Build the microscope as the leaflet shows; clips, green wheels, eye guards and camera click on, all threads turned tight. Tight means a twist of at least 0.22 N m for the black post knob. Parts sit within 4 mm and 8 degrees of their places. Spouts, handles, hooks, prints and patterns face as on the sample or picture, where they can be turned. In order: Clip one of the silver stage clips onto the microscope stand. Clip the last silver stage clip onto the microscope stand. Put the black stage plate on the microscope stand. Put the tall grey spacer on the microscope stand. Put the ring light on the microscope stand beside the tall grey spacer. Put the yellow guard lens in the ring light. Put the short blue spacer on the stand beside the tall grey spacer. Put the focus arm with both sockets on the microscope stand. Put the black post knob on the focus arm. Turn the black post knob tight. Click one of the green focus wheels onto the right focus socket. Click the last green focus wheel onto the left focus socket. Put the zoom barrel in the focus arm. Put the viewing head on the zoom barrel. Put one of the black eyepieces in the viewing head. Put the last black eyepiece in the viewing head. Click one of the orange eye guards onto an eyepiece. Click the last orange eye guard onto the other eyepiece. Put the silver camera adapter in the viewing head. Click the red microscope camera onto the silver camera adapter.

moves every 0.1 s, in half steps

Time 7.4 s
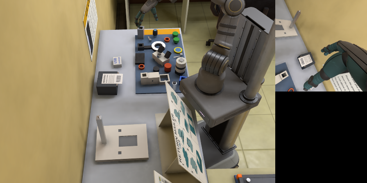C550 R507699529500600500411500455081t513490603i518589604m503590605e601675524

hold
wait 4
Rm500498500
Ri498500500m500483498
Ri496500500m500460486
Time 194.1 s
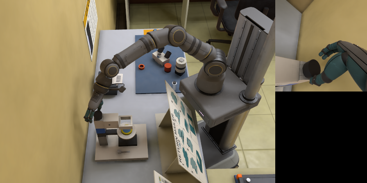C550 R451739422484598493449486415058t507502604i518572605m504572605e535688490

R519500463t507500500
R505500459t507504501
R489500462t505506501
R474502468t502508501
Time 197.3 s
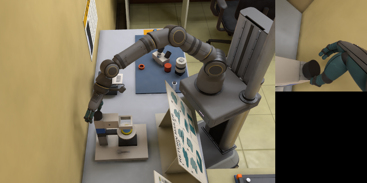C550 R451739422484599493449486415058t506502603i518572605m504572605e535688490

R519500465t509500501
R503500460t508503501
R485500463t505506501
R475500470t502508500
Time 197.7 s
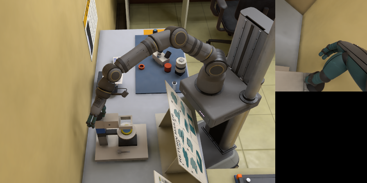C550 R453739415485599493449486415060t517500604i518572605m504572605e535688486

R464500483t499508500
R458500498t497509500
R457502517t494507500
R466502533t492504500
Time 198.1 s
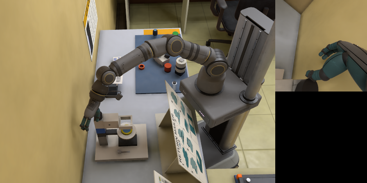C550 R447739412485599493449486415051t520509604i518572605m504572605e531695481

R482502545t491500500
R499502548t491494500
R517502543t494490500
R526502534t498487501
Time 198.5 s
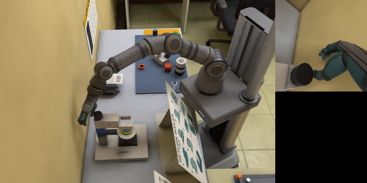C550 R444739420485599493449486415043t508517603i518572605m504572605e531694485

R522502519t501486501
Rt504488500
Rt506492500
Rt506496500
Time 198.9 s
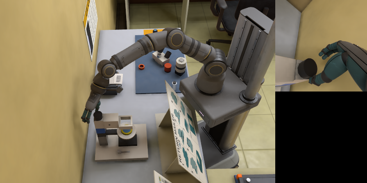C550 R447740422485599493449486415057t509502604i518572605m504572605e533691488

Rt506499500
Rt505501500
R502500499t505503500
R512500499t504504501
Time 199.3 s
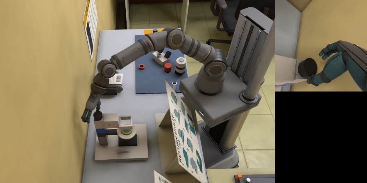C550 R447740422485599493449486415058t512501604i518572605m504572605e533691488

R524500497t504505501
R532498489t504506501
R533498478
R524500468t504507500
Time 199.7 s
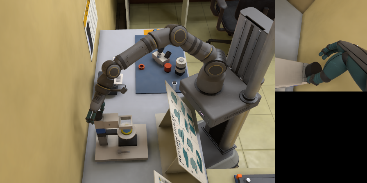C550 R452740421485599493449486415058t512502604i518572605m504572605e536687489

R512500461t504508500
R495500462t502509500
R484498465t501509500
R474500476t499507500
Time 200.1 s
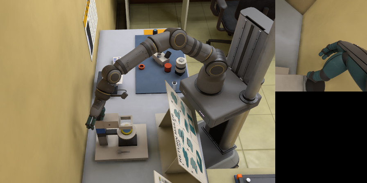C550 R452740414485599493449486415050t517510604i518572605m504572605e535689485

R468500484t497504500
R465500495t497500500
R462500507t496498500
R468500520t496497500
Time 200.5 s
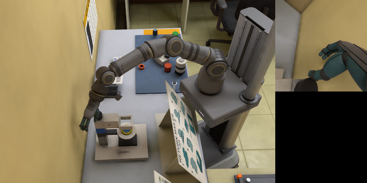C550 R446740413485599493449486415047t516513604i518572605m504572605e531695481

R473502531t495496500
R486502537t495494500
R499500540t496491500
R512500536t498490500
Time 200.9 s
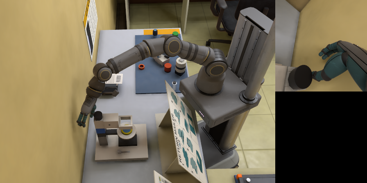C550 R443740418485599493449486415046t510514604i518572605m504572605e530696483

R523500531t500489500e514472540
R529500523t502490500
R535498513t504492500
R534498503t505495500
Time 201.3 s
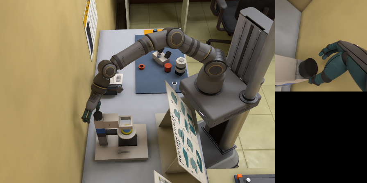C550 R448740422485599493449486415057t509502604i518572605m504572605e533691489

R533498493t505498500
R529500483t505501500
R522500477t504503500
R513500480t503504500
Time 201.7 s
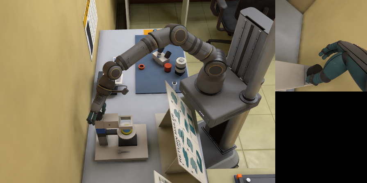C550 R453740420485599493449486415058t514501604i518572605m504572605e536687490

Rt501505500
Rt500505500
R500498500t499505500
Rt498505500
Ri500498500m500499500
R504490501t498505500i500497500
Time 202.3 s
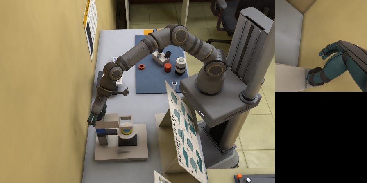C550 R454740419485599493449486415055t515505604i518572605m504572605e536687489

R513478502t499517500i500490500m500495500
R516470504501492504500t500532495i499481498m500490499
R510472505505484509500t498501500i500501500m500499500
R500482508506476513500m500501500
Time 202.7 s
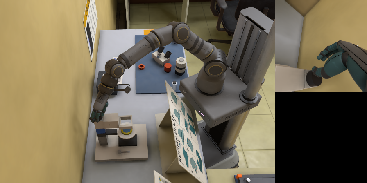C550 R456736419483598493453485413024t514526603i517558604m504565605e538685490

R498492509507470517500t499484502i500510501
R496498509507468517500
R498502509507468517500t500498500
R496502509507470517500
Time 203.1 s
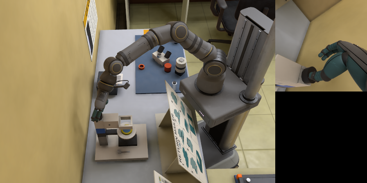C550 R455735420475597493469485406046t513510605i517568605m504568605e536687494

R498502509507470517500
R499502511507468519500
R499502511507468517500
R499502511507468517500
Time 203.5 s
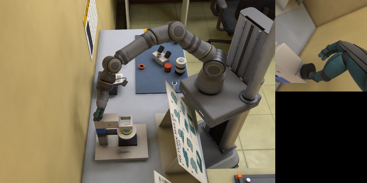C550 R455735422466594492490488401046t513510604i517568605m504568605e535689497

R498502509507470517500
R498502509507470519500
R498502509507470517500
R498502509507468517500
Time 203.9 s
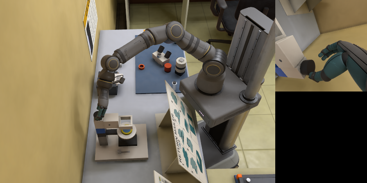C550 R454735424457589488512493401046t513510604i517568605m504568605e533692499

R499502511509470516500
R496510509506472515500
R498518507506478513500
R499528504502486508500
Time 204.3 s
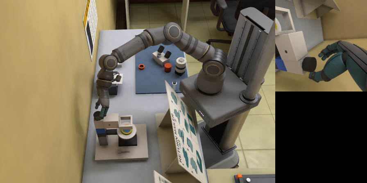C550 R454736425452586484529498404046t513510604i517568605m504568605e531695500

R501528502501492504500
R501522502500484500500
R499512502502466499500
R497504505502452499500
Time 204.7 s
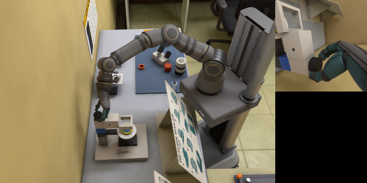C550 R454741425451585480537500407046t513510604i517568605m504568605e529699500

R495500506500446500500t500502500i500499500m500499500
R497500505500458500500t500505500i500495500m500495500
hold
Rt500505500i500495500m500495500
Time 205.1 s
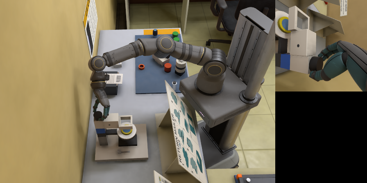C550 R453741425459585467563500423039t513514604i517565605m504565605e524707493

Rt500504500i500495500m500496500
Rt500504500i500495500m500495500
Rt500501500i500499500m499500500
Rt501518496i500489498m500495499
Rt503533488i500479493m500490496
Rt505541481i499472490m501485495
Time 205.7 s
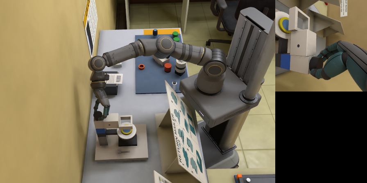C550 R453741426459585467563500423031t513519604i518561605m503562605e524707493

hold
Rt504540481i499471489m501484495
hold
hold
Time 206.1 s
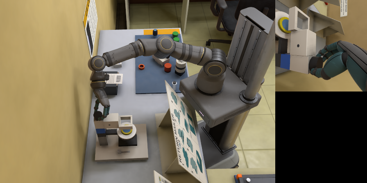C550 R453741425459585467563500422029t514519604i523559605m504561605e524707493

hold
hold
R502500499500514500500t505541480i493475490m500484494
R501500498501532502500
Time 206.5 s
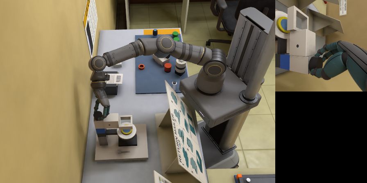C550 R453741425458585468559499420028t513518605i527556605m504561605e525706494

R503500495501554502500
R503502495502568501500
R503502495502576501500
R502502493502580501500t508542479i488478490
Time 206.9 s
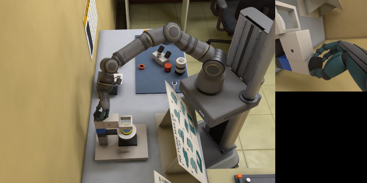C550 R453741425449585488522500403027t511518605i528554603m504560605e531695501

R502502493502580501500
R500504494502580501500
R498502494501580502500t510542479i493476490
R496502495501580502500
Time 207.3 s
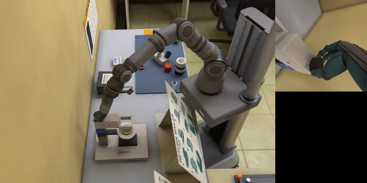C550 R454742424450585514473501404029t512518605i518558605m503561605e542681490

R494500495501580502500
R491496496501582502500i501475491
R489496499499582502500
R489496499499580504500
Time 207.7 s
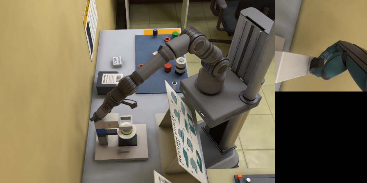C550 R454742424464585537431502428029t515520604i514561605m503562606e550678470

R490496501499568504500t506539480i503473490m501483493e501530437
R490496503499554504500
R493496504497534505500
hold
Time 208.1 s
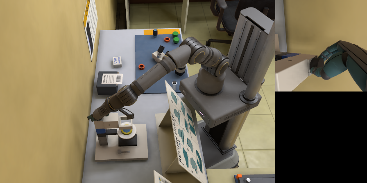C550 R454742423476585547412502452029t515520604i515561605m503562606e550684461

Rt504538481i502472489m501482492
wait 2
R499498502500500500500
Rt503538481
hold
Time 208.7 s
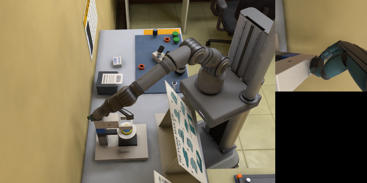C550 R454742423477585547412502453029t515520604i514561605m504562606e549684460

hold
R501498502500500500500
hold
Rt502538481
hold
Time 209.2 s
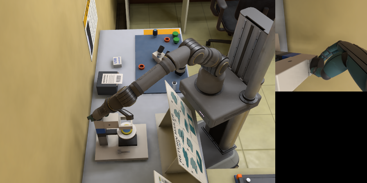C550 R454742423478585548411503454029t514520604i514561605m504562606e549685460

Rt501528489i502479494m500487495
Rt501509498i501494499m500496499
Rt501499500i500501500m500501500
Rt501499500i499501500
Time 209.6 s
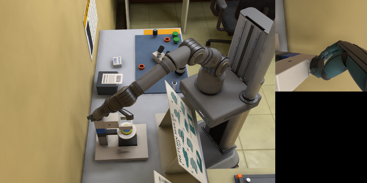C550 R454742423478585548411503454032t514519604i515562606m504563606e549685460

Rt500498500i499501500m500501500
Rt500498500i499502500m500502500
Rt500493500i500506499m500505499
R499500502t499490500i501509499m500508499
Rt499493500i501506500m500504499
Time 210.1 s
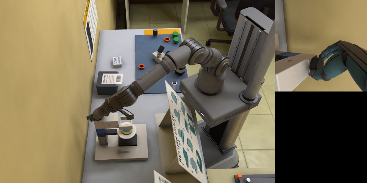C550 R454741423477585547412502453040t514514604i514567605m504567606e549684460

Rt499497500i503501500m500500499
R501500502499494502500i502498500
R499498504499476504500m500498500
R500498508499452502500
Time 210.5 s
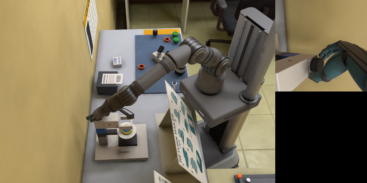C550 R454742424476585547413502452048t513509604i517570605m504569605e550683461

R503498510498426501500
R505500509498408499500
R505500509500400500500
R503500510500400500500
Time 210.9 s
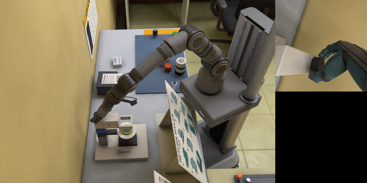C550 R454742424456585528450502414047t513510604i517569605m504569605e548678476

R500496508498398501500
R498492509496394499500
R495488512496390499500
R494488514496388499500
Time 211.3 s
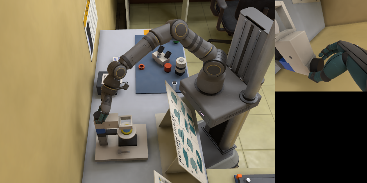C550 R454742424448585496511502401047t513510604i517569605m504569605e535688498

R493494512496400499500
R495500510496418499500t499501500i501499500m500499500
R497504505498446499500t499505500i501495500m500495500
hold
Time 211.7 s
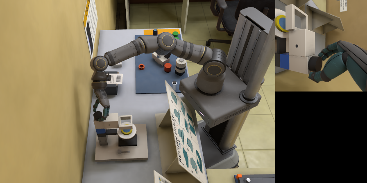C550 R453741425458585468560500420045t513511604i518568605m504567605e525705494

R501502502t500505500i500495500m500495500
Rt500504500i500495500m500495500
Rt500504500m500495500
Ri500496500m499500500
Rt501509499i499494499m500497499
